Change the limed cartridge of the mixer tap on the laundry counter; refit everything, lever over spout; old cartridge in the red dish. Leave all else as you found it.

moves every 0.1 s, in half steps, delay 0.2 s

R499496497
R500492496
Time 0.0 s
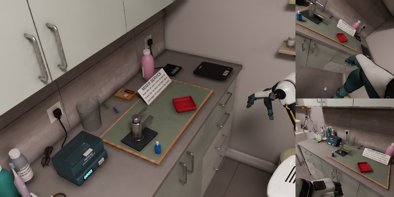C536 R611714510500600500438500579096t515488623i521606624m504606625r487607622l472604602e646725444

R500484496e501488498
R500472496502500501500e500476496
R500460496e496464494
R501454494e491458496
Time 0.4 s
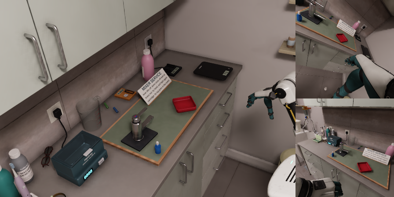C536 R611711510500600500438500579096t515488623i521606624m504606625r487607622l472604602e646723444

R500444496e483452499
R499440497e480448500
R499442497e483448499
R499450497e491452496
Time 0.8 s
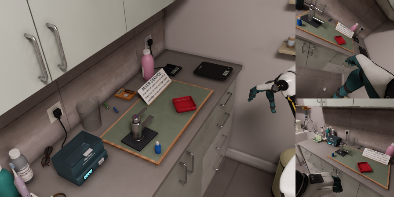C536 R611700510499600500438499579096t515488623i521606624m504606625r487607622l472604602e643714444

R499454497e493454495
R499454497e496454494
R499452497e495452496
R499452497e495452496
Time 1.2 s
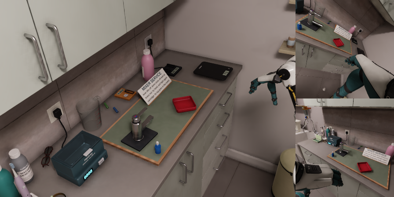C536 R611691510500600500438499579096t515488623i521606624m504606625r487607622l472604602e640704443

R499450497e495452496
R499452497e495452496
R499454497e498454495
R499454497e500454496
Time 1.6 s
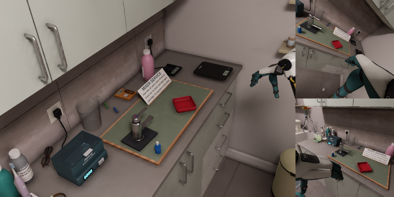C536 R611680510500600500438500579096t515488623i521606624m504606625r487607622l472604602e638694442

R499454497e500454496
R499454497e500454496
R500454496e499454497
R500460496e502458496
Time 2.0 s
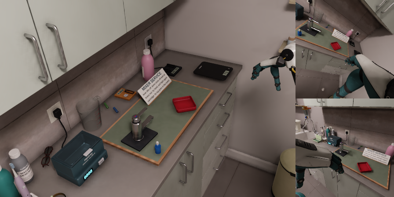C536 R611673510500600500438499579096t515488623i521606624m504606625r487607622l472604602e638684442

R497460497e501458498
R497458497e501458498
R499456497500500500500e501456498
R500460496e503458497
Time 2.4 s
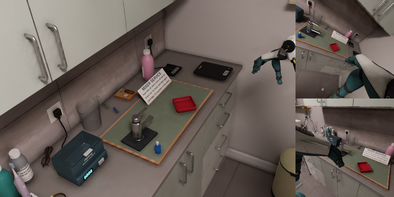C536 R611664510500600500438500579096t515488623i521606624m504606625r487607622l472604602e637676441

R499466497e506462496
R499474497e511470496
R499484497e508482497
hold
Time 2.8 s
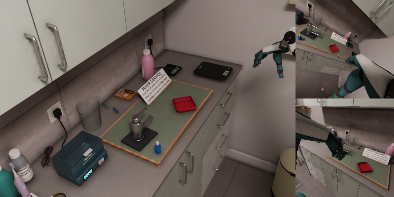C536 R610658510500600500438500579096t515488623i521606624m504606625r487607622l472604602e637669441

hold
hold
R500492496
hold
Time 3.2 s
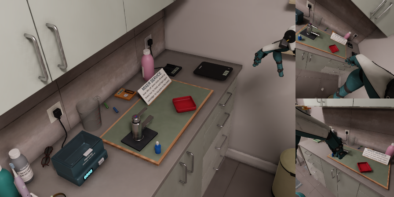C536 R611658510500600500438500579096t515488623i521606624m504606625r487607622l472604602e638668440

B501500501
B505498506
B512496515
B520493525
B528491534
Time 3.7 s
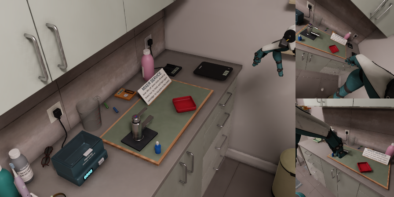C536 R608657511500600500437499578096t515488623i521606624m504606625r487607622l472604602e635668444

B535489542
B540488548
B543486552
B546486555
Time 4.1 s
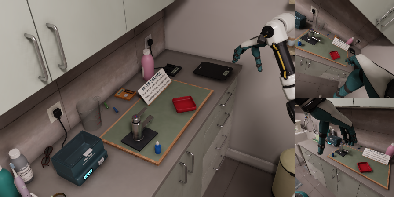C536 R579658527499600500428500569096t515488623i521606624m504606625r487607622l472604602e615668462

B546486557
B545487555
B542487551
B538489546
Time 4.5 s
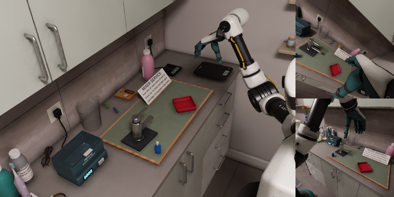C536 R538658542500600500417500556096t515488623i521606624m504606625r487607622l472604602e585668483

B532490540
B525492531
B517494522
B509497512
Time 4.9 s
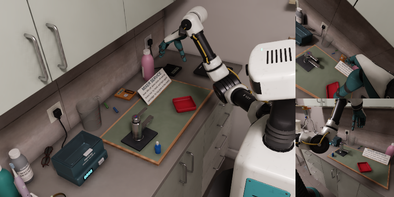C536 R507658548500600500411500546096t515488623i521606624m504606625r487607622l472604602e562668496

hold
hold
hold
hold
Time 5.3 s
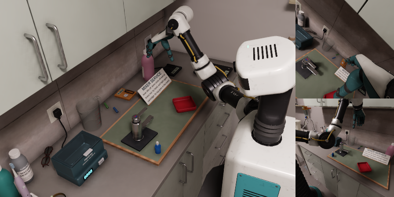C536 R503658548500600500410500544096t515488623i521606624m504606625r487607622l472604602e558668497

hold
hold
hold
hold
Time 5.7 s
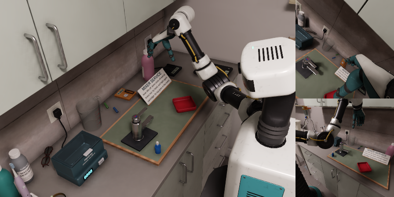C536 R503658548500600500410500544096t515488623i521606624m504606625r487607622l472604602e557668497

hold
hold
hold
hold
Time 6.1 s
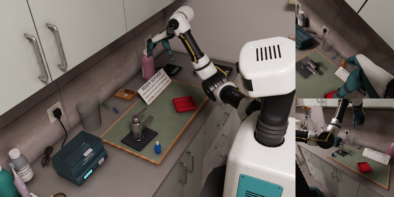C536 R503658548500600500410500544096t515488623i521606624m504606625r487607622l472604602e557668497

Ri501500500r500492501l500499501
Ri502500500m501500500r500462496l502480507
Rm502500500r502438471l505448498
Ri502500500m502500500r502448450l507438471
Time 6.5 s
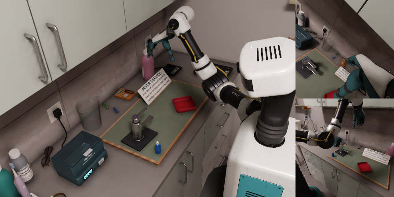C536 R502658548500600500410500544096t515488623i522605624m504606625r487601622l472603603e557668497

Rr503475452l505460452
hold
Rl500501483
Rl501500498
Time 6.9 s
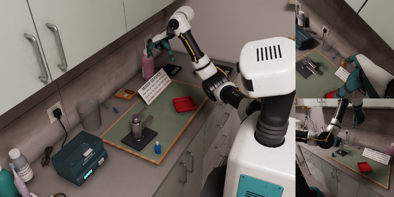C536 R503658548500600500410500544096t515488623i524605624m506606625r490540571l479537569e557668497

R499500493t500511501i500485501m500488500r500501499l500501498
R493506486t500512501
R483520475500502500500t500514501i500488500m500488500
R469534462t500512500i500489500m500488500
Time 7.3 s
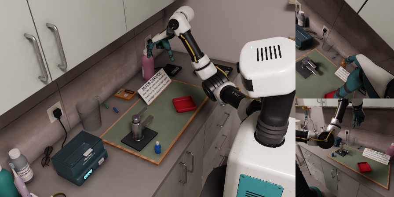C536 R502659547500600500410500544083t515497624i524593626m506597625r490540566l478539560e558669497

R458548451500502500500t500512500i500495500m500488500
R450558441502504501500t500505500i500495500m500495500
R447562437t500504500i500497500m500496500
R445564436500504500500t500508500i499495500m500496500r500500499l501500499
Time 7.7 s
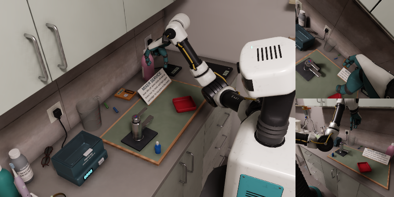C536 R496667540500600500411500545060t515509624i524584626m506584625r490541566l478539560e556678493

R447564437500504500500t500502500i500499500m500498500r500499500l501500500
R447564437500504500500t500510499i500495499m500494499r500500499l500500499
R448566440500504500500t500497500i500501500m500501500r500500501l500499500
R451570443500504500500i500502500
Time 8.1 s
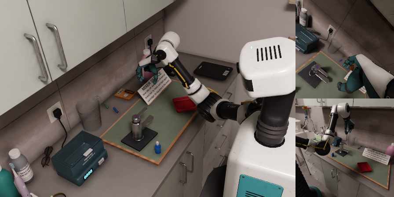C536 R484681528500600501412499548052t515514624i524581626m506581625r490540566l479539559e548691482

R457574448m500503500
R465568456502502501500
R473556466
R484538477
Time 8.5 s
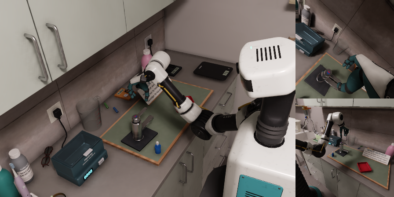C536 R475695518500600501413499550055t515512624i524582625m506582625r490540567l479539559e543702469

R492520488
hold
R500500496
hold
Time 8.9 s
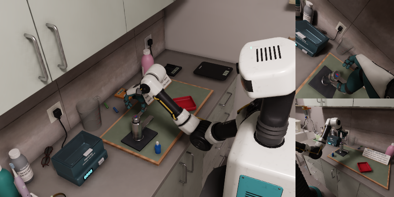C536 R471703514499600501414499550055t515512625i524582625m506582625r490540567l479539559e542705465

hold
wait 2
R502494496
R502492495
hold
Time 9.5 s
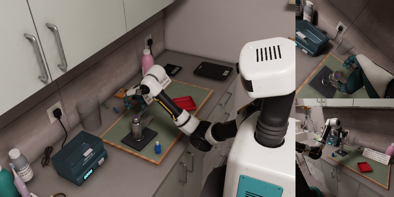C536 R471703514499600501414499550055t515512625i524582625m506582625r490540567l479539559e542705465

R500494496
hold
hold
R496502500499502502500
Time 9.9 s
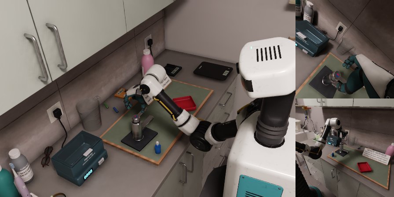C536 R471703513499600501414499550055t515512625i524582625m506582625r490540567l479539559e542705465

R492510503
R493526501
R496540498500500500500
R501552498
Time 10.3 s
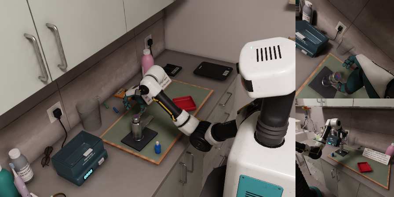C536 R470707514499600500414499551055t515512625i524582625m506582625r490540567l479539559e542705464

R501552498t500506500i500495500m500495500
R502540496
R500524496i500495500m500495500
R501510498t500504500i500495500m500495500
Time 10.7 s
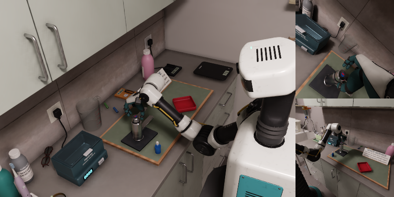C536 R470716514499600500414499551048t515516625i524578625m506578625r490540567l479539559e545709462

Rt500504500i500495500m500495500
Rt500504500i500495500m500496500
R502496496t500504500i500495500m500495500
Rt500499500i500495500m500496500
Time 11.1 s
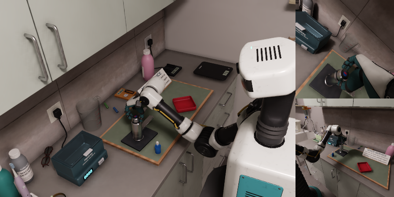C536 R470718514499600500414499551037t515520625i524571625m506572625r490540567l479539559e546710461

Ri500498500m500496500
Ri500500499m500495500
Rt501518496i499492498m500493498r500500498l500501499
Rt503534489i498484495m500487494r500500497l501500498
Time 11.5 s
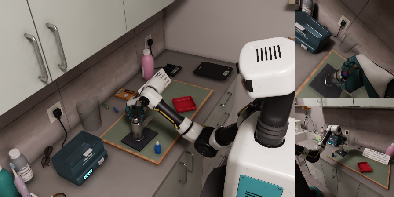C536 R470718514499600500414499551036t515519625i524570625m506568625r490540567l479539559e546710461

R502492496t502530491i498486496l501500497
R502486496t503532490i498484496m500486494r500500497l501500497
R499480497t503533488i498483495m499484493r500500497
R499472497t504537486i497480494m499482493r500500497l500500498
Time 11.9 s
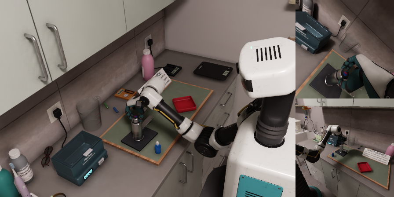C536 R470718514499600500414499551031t515523624i524569625m506568625r490540563l479539556e546710461

R500466496t505541482i497478492m499481491r500500497l500500498
R502464496t505543481m500480491r500500497l500501498
R501462498i497477492l500501498
R502470496r500501498l500501498
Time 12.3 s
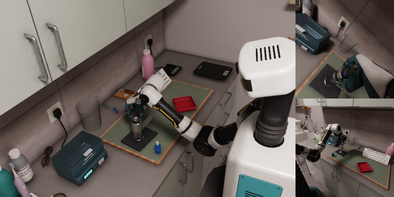C536 R470712514498600501414498551030t515523624i524568625m507568625r491540559l479540553e545708462

R501482498
R501494498
Rr499501498l500501499
hold
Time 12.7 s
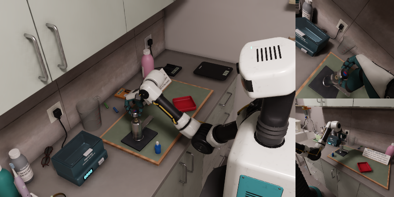C536 R470709514499600500414499551030t515523624i524568625m507568625r491541558l479540552e543707463

hold
R504488500t505540483i497479493m498482492r500502499
R508482506t504535487i498482494m499485493
R524486524t503531490i498484496m499487495
R540498544t503528491i498485496
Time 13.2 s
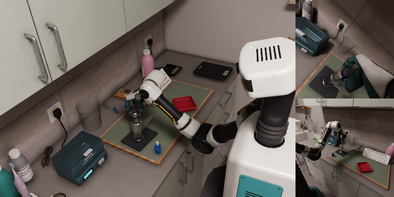C536 R470709515499600500414499551030t515523624i524568625m506568625r490543556l478541551e544706464

R559506565t503525492i497486496m500488495
R568508578t502524493i498486496m500489496
R575512583t502523494i498487496
R573516582t501522494m500490496
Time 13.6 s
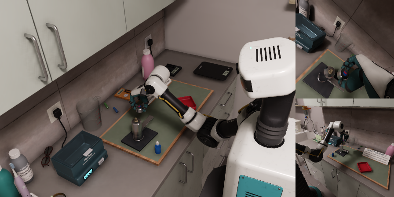C536 R479709525499600500414499551031t516523624i524569625m506568625r490543556l478541551e557703475

R571530577
R565544570t501522494i498489497m500491497
R553568558
R542586545
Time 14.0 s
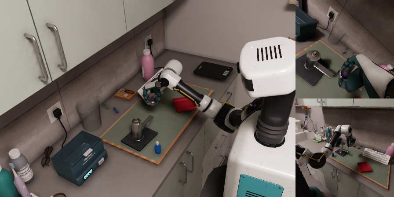C536 R495716544499600500414499551031t515522624i524568625m506568625r490543556l478541551e574697485

R524600526t502521495i499489497
R512602512
R504594500
R502576496
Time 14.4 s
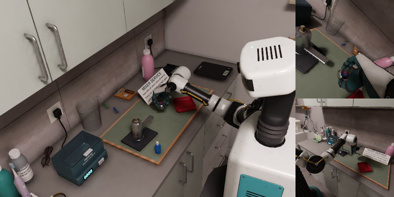C536 R501736551499600500414499551031t515522624i524568625m506568625r490543556l478541551e578700483

R500550496
R499528497t501518496i498491498m500493498
R499510497t501520495i498490497m500492497
Rt501522494i498489497
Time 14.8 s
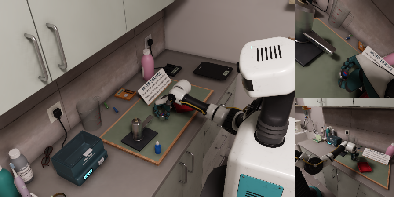C536 R501748551499600500414499551031t515522624i524568625m506568625r490543556l478541551e576703480

Ri499489497
R501506498t501521495
hold
R502504496500498500500t501511498i499495499m500496499
R500500496500496500500t499500500i499500500m499500500
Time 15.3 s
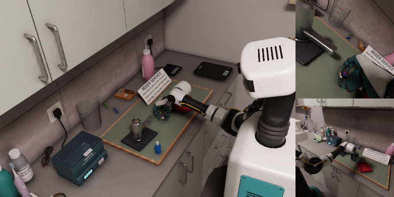C536 R501748551499600500414499551031t515522624i524568625m506568625r490543556l478541551e576703480

Rt500498500i500502500m500502500
R502500496500502500500t500495500i500504500m500504500
R502500495500504500500t500490500i500510500m501511500r500499502l500499501
Rt500487500i500512500m500512500r500496503l501497503
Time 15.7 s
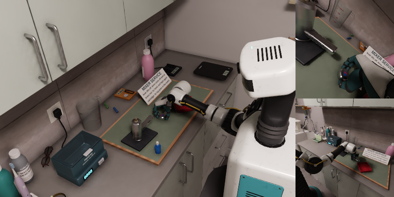C536 R501748551499600500414499551037t515520624i524573625m506572625r490543556l478541551e576703480

R502492495t500486500i500508500r500499505l500498505
R502482495t500489500i500503500m500506500r500499503
R502460496t500497500m500502500r500501505l500500502
R501436498t500504500m500499500l501500502
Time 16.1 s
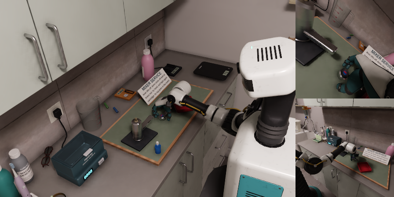C536 R501747551499600500414499551061t515507624i524582625m506583625r490541560l478539555e577703480

R500414496r500501503
R495400491t500504500r500500502l501500502
R487396481500502500500t500497500i500504500m500504500l500500502
R476398470500504500500
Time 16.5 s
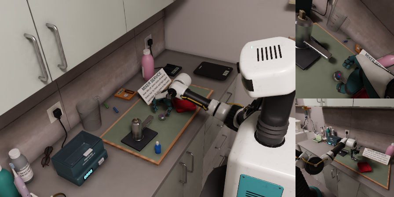C536 R501732550499600500414499551057t515510624i524582625m506582625r490541564l479539558e579699484

R463412455500508500500r500499501l500500501
R450432441498510499500
R442454428498510499500
R434472421500512500500
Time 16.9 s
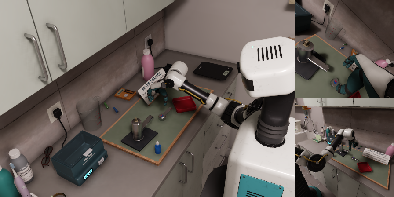C536 R494715542499600500417499555064t515507624i524586625m506586625r490540566l479539559e573698484

R433486418500512500500
R432494417500512500500
R434496421501512498500
R442496428501510498500
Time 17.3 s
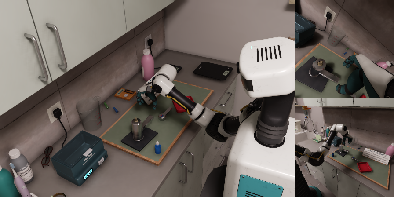C536 R480712527499600500422499562064t515507624i524586625m506586625r490540566l479539559e555706472

R455496443500508500500
R471496461500506500500
R486496478
R495496491
